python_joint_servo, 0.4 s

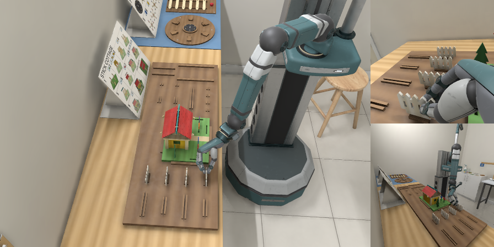R joints 46 68 97 -43 62, 546 -447 66, 76 -1 -65, -2 -100 0, 0, tips 16 39 124, 21 53 125, 4 53 126. Torso joints 723. Base. Camera 1312 -509 1258, -65 -2 -76, -4 100 1
arm.servo_j([0.800, 1.178, 1.686, -0.745, 1.090])
arm.gripper.move(0.000)
arm.move_thumb(0.016, 0.039, 0.124)
arm.move_index(0.021, 0.053, 0.125)
arm.move_middle(0.004, 0.053, 0.126)
torso.move(0.723)
base.move(0.000, 0.000, 0.000)

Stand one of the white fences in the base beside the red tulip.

arm.servo_j([0.832, 0.973, 1.866, -0.721, 1.088])
arm.move_thumb(0.016, 0.050, 0.120)
arm.move_index(0.021, 0.048, 0.123)
arm.move_middle(0.004, 0.048, 0.124)
